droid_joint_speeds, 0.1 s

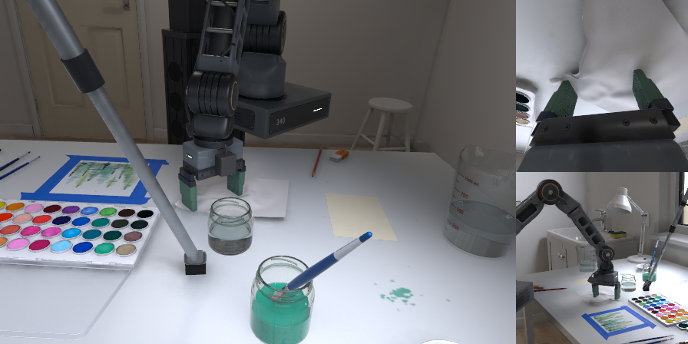R joints 58 43 103 0 33 -50, 298 -389 13, 0 -1 -100, 13 99 -1, 90. Torso joints 435. Camera 759 -800 358, -59 68 -43, 74 67 5

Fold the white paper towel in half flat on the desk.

[0.02, -0.01, -0.02, 0.01, 0.03, -0.02, 0.00, 0.000]
